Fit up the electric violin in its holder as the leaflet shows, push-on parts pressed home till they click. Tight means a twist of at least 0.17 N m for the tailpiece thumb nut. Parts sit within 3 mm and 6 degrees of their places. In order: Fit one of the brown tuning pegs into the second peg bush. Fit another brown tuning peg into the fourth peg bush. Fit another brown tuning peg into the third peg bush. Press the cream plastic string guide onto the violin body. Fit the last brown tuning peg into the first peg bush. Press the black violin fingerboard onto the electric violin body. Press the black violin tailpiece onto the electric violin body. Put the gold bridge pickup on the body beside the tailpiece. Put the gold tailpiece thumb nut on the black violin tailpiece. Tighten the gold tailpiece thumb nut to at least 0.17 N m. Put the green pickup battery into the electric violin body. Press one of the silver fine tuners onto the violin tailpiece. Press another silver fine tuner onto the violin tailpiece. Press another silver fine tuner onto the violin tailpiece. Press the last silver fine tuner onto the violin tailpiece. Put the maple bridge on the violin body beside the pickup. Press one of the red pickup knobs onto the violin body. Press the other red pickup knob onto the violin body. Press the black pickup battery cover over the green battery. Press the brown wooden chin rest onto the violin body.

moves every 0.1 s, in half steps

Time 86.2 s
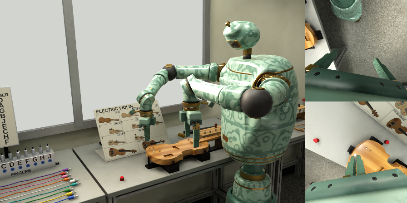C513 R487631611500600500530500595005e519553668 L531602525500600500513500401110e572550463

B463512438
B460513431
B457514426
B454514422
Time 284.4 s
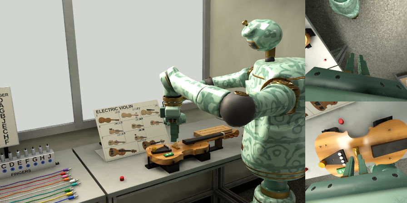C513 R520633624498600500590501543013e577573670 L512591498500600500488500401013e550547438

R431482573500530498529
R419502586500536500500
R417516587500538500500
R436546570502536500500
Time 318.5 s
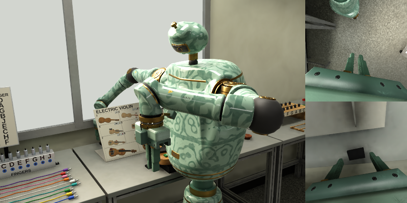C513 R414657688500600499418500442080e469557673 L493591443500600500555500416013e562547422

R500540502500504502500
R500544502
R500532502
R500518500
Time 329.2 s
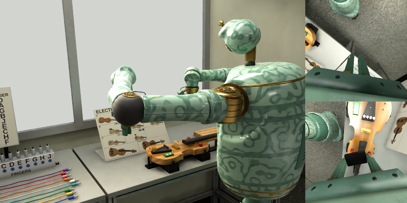C513 R545606623500600500422500563057e612558651 L468591519500600500447500415013e478547448

hold
hold
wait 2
R502500498
R504500499
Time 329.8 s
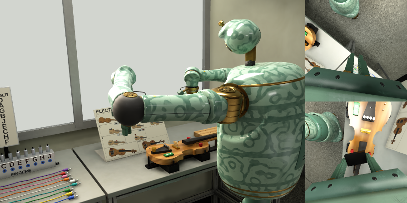C513 R545606623499600500422500563057e612558651 L468591519500600500447500415013e478547448

hold
hold
R484514486500488498500
R466532471500474498500
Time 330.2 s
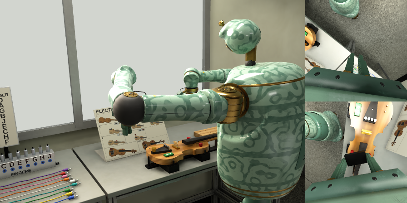C513 R543608621501600500419500558057e610559651 L468591519500600500447500415013e478547448

R449546461500456500500
R442552454500442502500
R440552451500436502500
R442552452498434502500
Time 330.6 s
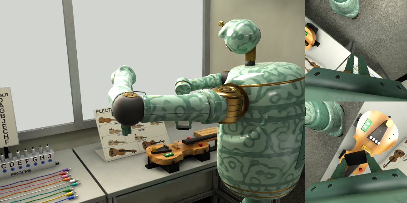C513 R531619612501600500402501520057e596562647 L468591519500600500447500415013e478547448

R442552454498434502500
R442552454500434502500
R442552454500436502500
R442554454500438502500
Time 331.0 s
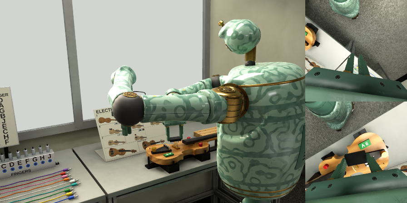C513 R518631602501600500404501472057e581566639 L468591519500600500447500415013e478547448

R451554461500450502500
R464550471500466502500
R480540485500482502500
R493528495e495524489
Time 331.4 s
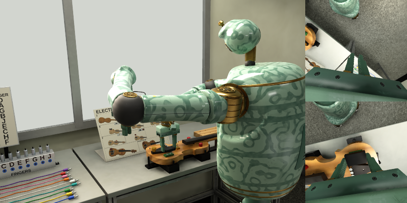C513 R511641597501600500412501452057e572571632 L468591519500600500447500415013e478547448

R500516500500498500500
R502508500
hold
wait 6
R500500500
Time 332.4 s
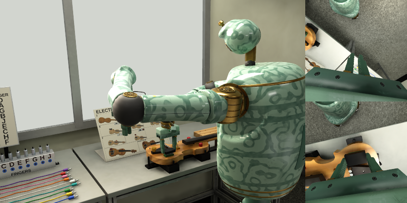C513 R511643597501600500412501452057e573573631 L468591519500600500447500415013e478547448

R500504500500502502500
R500504502
R500502502500502502500
R500504500500502502500
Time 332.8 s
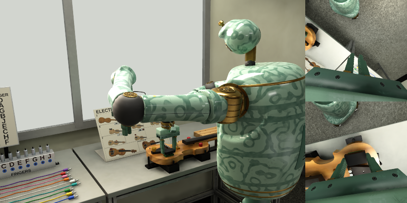C513 R511643598500600500412500453057e573574632 L468591519500600500447500415013e478547448

R500508500
R500510500
R502512500
R502512498
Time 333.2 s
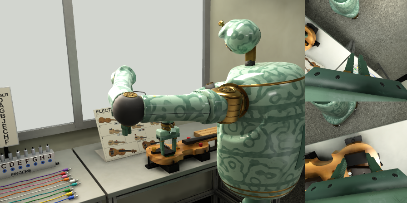C513 R511646598499600500412500453057e573575631 L468591519500600500447500415013e478547448

R500510500
R500510500
R502510498
R502512498
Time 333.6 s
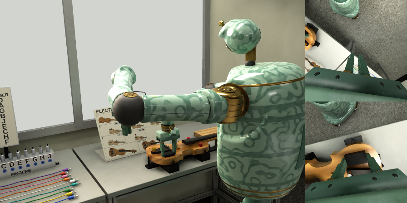C513 R511647598499600500412499453057e573576631 L468591518500600500447500415013e478547448

R502514498
hold
R502510498
R500504498
hold
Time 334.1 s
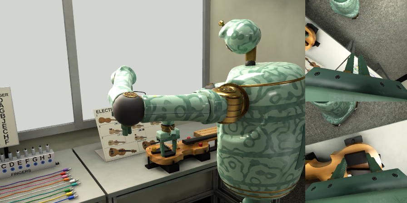C513 R511647598500600501412500453057e573576631 L468591519500600500447500415013e478547448

R500502498
hold
hold
R502498500
R502492500500500500500
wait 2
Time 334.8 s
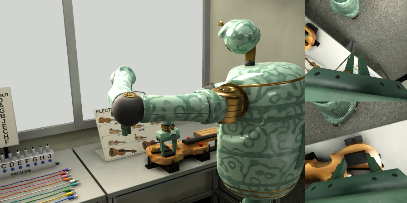C513 R511647598499600500412500453057e573576631 L468591519500600500447500415013e478547448

hold
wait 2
R502498500
R502502500
hold
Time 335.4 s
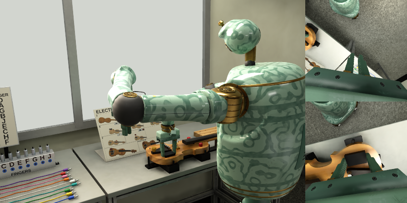C513 R511647598499600501412500453057e573576631 L468591518500600500447500415013e478547448

R502500500500500500510
R502500500500500500509
hold
hold
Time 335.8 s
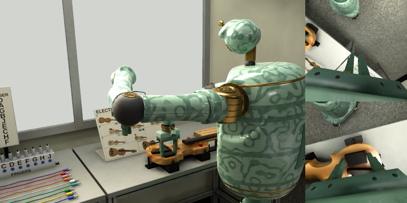C513 R511648598499600501412500453066e573576631 L468591519500600500447500415013e478547448

R500496500
R500478500
R502456500500502500500
R506434503500508500500
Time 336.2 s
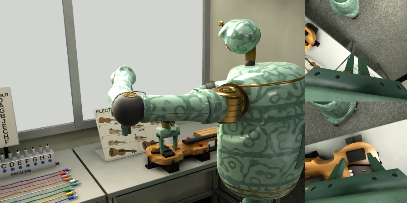C513 R511641598499600501411500454066e573573632 L468591519500600500447500415013e478547448

R515426510500518500500
R544444532500528500500
R577470557500538498510e579492553
R597488570498544498500
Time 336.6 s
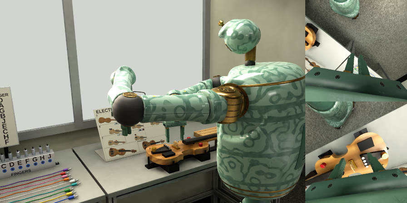C513 R523631606499600501403499476066e583567640 L468591519500600500447500415013e478547447

R603496573498548500500
R603500573500550500500
R601502573500554498500
R601502573500558498500
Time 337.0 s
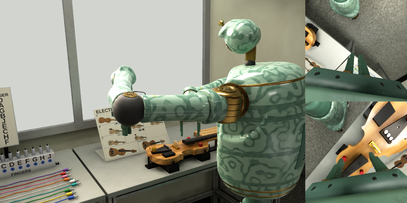C513 R544631622499600500401499514076e607567649 L468591518500600500447500415013e478547447

R603500573500560498500
R603500573500560498500
R601500573498560498500
R601500573500562498500
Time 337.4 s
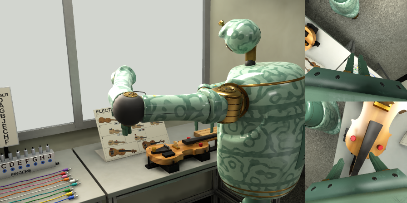C513 R566631637499600500417499555076e633565650 L468591519500600500447500415013e478547447

R601500573500564498500
R601500571500564498500
R601500573500564500500
R599498572500562500500
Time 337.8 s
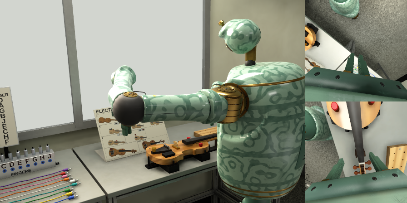C513 R587631653499600500452500588076e655559644 L468591519500600500447500415013e478547447

R599498572500562498500
R599498572502562498500
R599500572502560498500
R601500573500560498500
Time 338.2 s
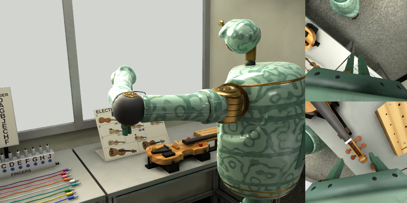C513 R608631669500600500496500600076e668553637 L468591519500600500447500415013e478547447

R601500571500558500500
R601498573502554500500
R599500572502552498500e518500486
R595512570500550498500
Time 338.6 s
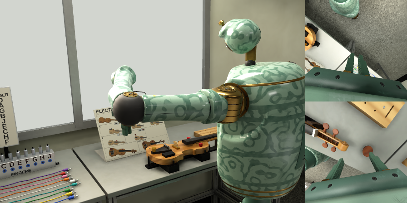C513 R630631684500600500536500593076e673551633 L468591518500600500447500415013e478547447

R588530563500546498500
R563560543502538498500
R531578522502532498500
R509578507502524498500
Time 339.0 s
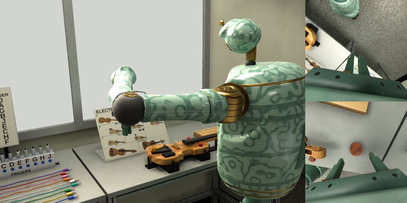C513 R641645692500600499560500580076e670554635 L468591519500600500447500415013e478547447

R500564500502516500500
R498544498
R498526498500502500500
R498514498
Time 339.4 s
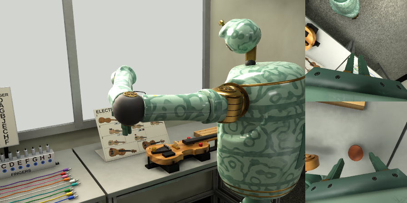C513 R641653692500600500565500576076e666557638 L468591519500600500447500415013e478547448

hold
hold
hold
R500500500
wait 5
R498500498
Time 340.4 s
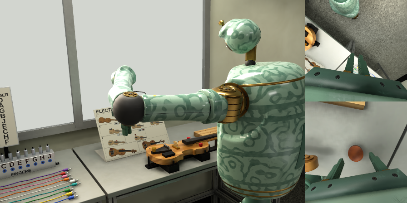C513 R641654692500600500564500577076e666557639 L468591519500600500447500415013e478547448

hold
hold
hold
R500512498
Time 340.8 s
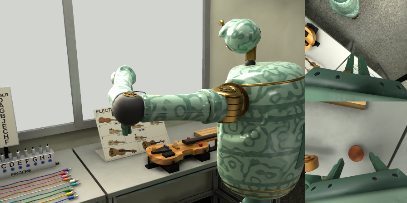C513 R641654692500600500564500576076e666557639 L468591519500600500447500415013e478547448

R500526498502500500500
R500534500
R500532500
R500526498500502502500
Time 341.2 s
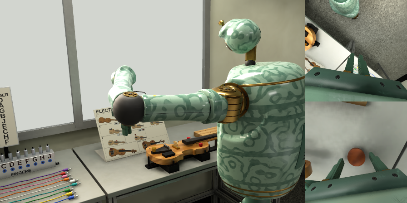C513 R640661692500600500565500576076e663560640 L468591519500600500447500415013e478547448

R502520498
hold
hold
hold
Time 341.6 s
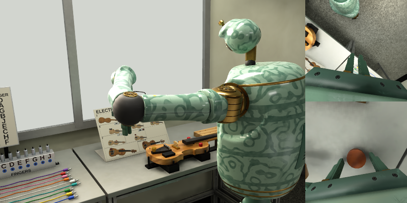C513 R640663692499600500565501576076e662561641 L468591519500600500447500415013e478547448

R500500500500500500460
R500500500500500500460
R500500500500500500460
R500498500500500500490
R500498498500500500490
R500500498500500500490
hold
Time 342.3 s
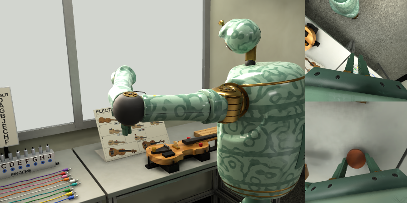C513 R640663692499600500565501576052e662561641 L468591519500600500447500415013e478547448

hold
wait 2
R500470500
R500436500500502500500
R498404500500510500500
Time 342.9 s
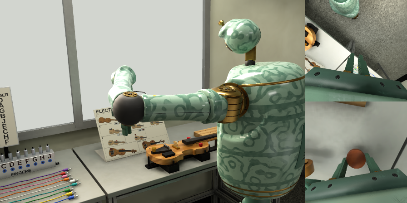C513 R640656692499600500565500576052e665558639 L468591519500600500447500415013e478547448

R498388500500518500500
R494378497500524500500
R485380494498528500500e534478470
R454398480498530500500
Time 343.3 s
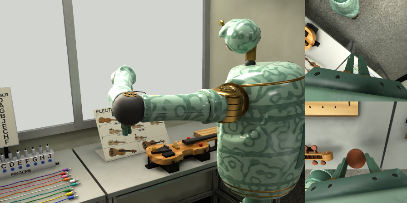C513 R639631691499600501577500564052e674551632 L468591519500600500447500415013e478547448

R422426465498532500500
R399458454498532498500
R388486448498534500500
R382500445500536500500
